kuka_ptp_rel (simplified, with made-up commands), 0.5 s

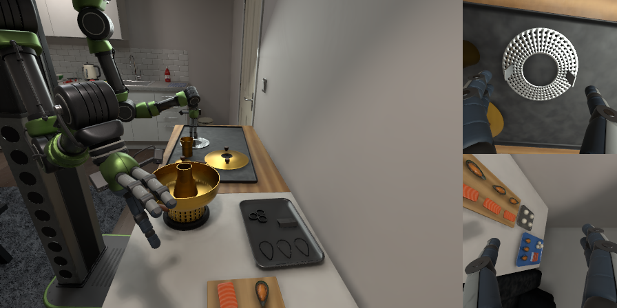R joints 40 18 111 4 -105 7, 554 -604 285, 67 -58 -46, 28 -38 88, 126, tips 0 -75 146, 12 74 147, -12 74 147. L joints 18 3 104 -39 -95 -112, 456 410 87, 0 0 -100, -6 100 0, 126, tips 0 82 141, 12 -80 143, -12 -81 143. Torso joints 724. Camera 664 -884 547, 2 91 -42, 100 0 4

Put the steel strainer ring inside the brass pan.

L: PTP_REL {A1 -0.10, A2 -0.43, A3 -3.65, A4 0.10, A5 3.26, A6 2.41}
L: SET_thumb({thumb_x 0.0, thumb_y 1.0, thumb_z -0.1})
L: SET_index({index_x 0.0, index_y -1.7, index_z -0.3})
L: SET_middle({middle_x 0.0, middle_y -0.7, middle_z -0.7})
